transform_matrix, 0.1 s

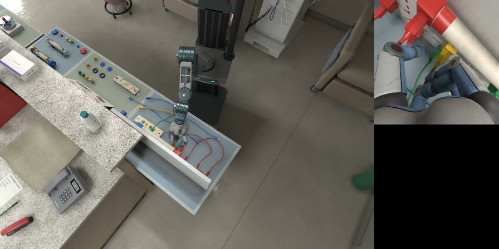R 735 -11 954, 51 -5 -86, -34 -93 -15, 57, tips 0 -45 157, -16 0 125, 0 31 158, 23 0 96. Base. Camera 1149 227 2247, -39 -14 -91, -29 96 -3
matrix: 0.786 -0.343 0.514 0.735 -0.370 -0.928 -0.052 -0.011 0.494 -0.149 -0.856 0.954; gripper: 0.057; thumb: 0.000 -0.045 0.157; index: -0.016 0.000 0.125; middle: 0.000 0.031 0.158; ring: 0.023 0.000 0.096
base: 0.000 0.000 0.000

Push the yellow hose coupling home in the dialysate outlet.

matrix: 0.787 -0.343 0.514 0.721 -0.370 -0.928 -0.053 -0.008 0.495 -0.149 -0.856 0.971; thumb: 0.000 -0.046 0.157; index: -0.020 0.000 0.121; middle: 0.000 0.030 0.158; ring: 0.023 0.000 0.099
